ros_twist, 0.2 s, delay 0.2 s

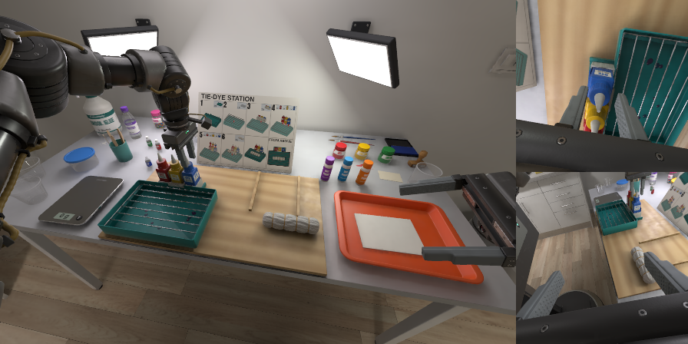R 355 -220 301, 13 90 -42, 99 -13 3, 110. L 639 295 161, 2 0 -100, -99 15 -2, 38. Camera 134 9 559, 76 8 -65, 11 -99 0

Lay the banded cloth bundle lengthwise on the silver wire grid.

right_twist: {linear: {x: 0.000, y: 0.000, z: 0.000}, angular: {x: 0.00, y: 0.00, z: 0.00}}
right_gripper: {position: 0.110}
left_twist: {linear: {x: -0.068, y: -0.186, z: -0.016}, angular: {x: -0.17, y: -0.90, z: 0.09}}
left_gripper: {position: 0.072}
